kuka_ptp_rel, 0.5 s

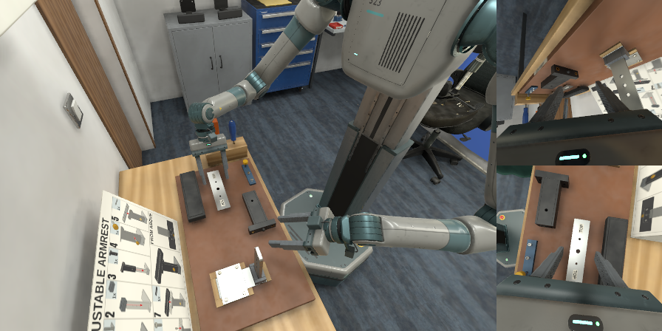R joints 18 28 -23 97 -131 89 -49, 561 -223 92, 10 34 -94, 96 -27 0, 78. L joints 1 33 -31 111 50 -42 -29, 509 98 114, 47 -66 -58, 83 56 4, 82. Torso joints 907. Base. Camera 782 343 809, -37 -56 -74, -83 56 -1

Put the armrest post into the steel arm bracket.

R: PTP_REL {A1 -0.03, A2 0.02, A3 0.02, A4 0.10, A5 0.00, A6 0.03, A7 0.04}
L: PTP_REL {A1 12.70, A2 -1.21, A3 -9.78, A4 -6.66, A5 15.73, A6 -9.59, A7 -16.89}
